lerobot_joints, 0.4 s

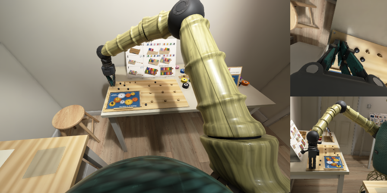R joints 121 4 50 81 -48 -65 61, 801 116 827, -1 -1 -100, -10 -100 1, 8. Torso joints 449. Camera 131 -15 1301, 70 -13 -70, -19 -98 0
{"j1.pos": 121.3, "j2.pos": 4.0, "j3.pos": 49.5, "j4.pos": 80.8, "j5.pos": -48.3, "j6.pos": -64.6, "j7.pos": 60.8, "grip.pos": 7, "t1.pos": 449.2}

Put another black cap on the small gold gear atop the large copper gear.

{"j1.pos": 122.9, "j2.pos": 4.8, "j3.pos": 50.6, "j4.pos": 81.9, "j5.pos": -48.0, "j6.pos": -65.9, "j7.pos": 61.2, "grip.pos": 0, "t1.pos": 448.5}
